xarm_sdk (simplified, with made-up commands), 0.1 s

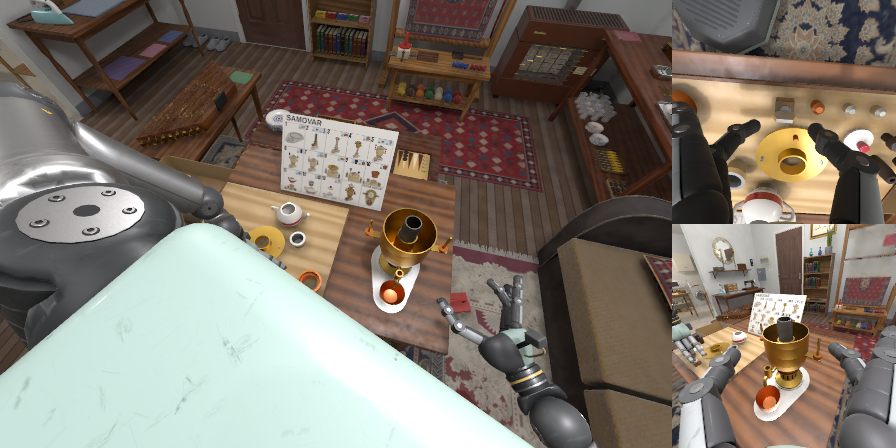R 407 -95 310, 58 81 -9, 81 -58 1, 103, tips 0 -61 145, 23 102 130, 0 60 147, -23 102 129. L 222 445 88, 0 -1 -100, -33 94 -1, 55, tips 0 37 145, 23 -100 132, 0 -35 147, -23 -102 129. Base. Head 35 58. Camera 105 38 869, 43 30 -85, 57 -82 0
right.set_servo_cartesian([407.4, -95.4, 310.1, 175.3, -85.1, 59.2])
right.set_gripper_position(696)
right.move_thumb(0.0, -61.3, 145.4)
right.move_index(23.0, 102.3, 129.5)
right.move_middle(0.0, 59.7, 146.6)
right.move_ring(-23.0, 102.4, 129.2)
left.set_servo_cartesian([221.9, 445.4, 88.2, -179.5, 0.1, -160.5])
left.set_gripper_position(370)
left.move_thumb(0.0, 37.5, 145.0)
left.move_index(23.0, -99.6, 131.8)
left.move_middle(0.0, -35.2, 146.8)
left.move_ring(-23.0, -102.4, 129.1)
base.move(0.0, 0.0, 0.0)
head.move(35.0, 58.0)

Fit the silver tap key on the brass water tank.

right.set_servo_cartesian([407.4, -95.3, 310.1, 176.1, -85.1, 58.4])
right.set_gripper_position(700)
right.move_thumb(0.0, -61.4, 145.3)
right.move_index(23.0, 101.5, 129.8)
right.move_middle(0.0, 59.6, 146.4)
right.move_ring(-23.0, 103.2, 128.7)
left.set_servo_cartesian([222.9, 445.7, 87.1, -179.5, 0.1, -160.5])
left.set_gripper_position(371)
left.move_thumb(0.0, 37.1, 144.9)
left.move_index(23.0, -103.4, 128.1)
left.move_middle(0.0, -34.9, 146.6)
left.move_ring(-23.0, -102.2, 128.5)
base.move(0.0, -0.1, 0.0)
